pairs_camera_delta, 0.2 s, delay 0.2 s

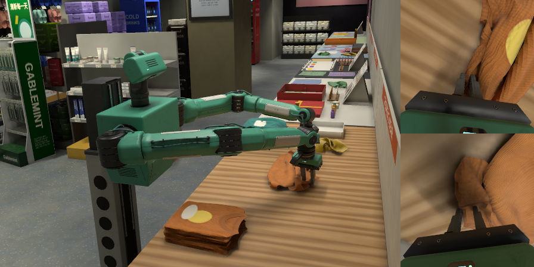R 450 191 1684, 19 86 48, -82 -13 55, 27. L 505 122 1913, 4 100 6, -100 4 0, 12. Base. Camera 727, -5 -95 -30

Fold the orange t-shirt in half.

R: position x=+1 y=+4 z=+0 rotation rx=-0.2 ry=+0.1 rz=-0.3 grip=-15 | L: position x=+1 y=+3 z=+2 rotation rx=+0.0 ry=+0.0 rz=-0.1 grip=-1 | base forward=+0 left=+0 turn_left=+0.0
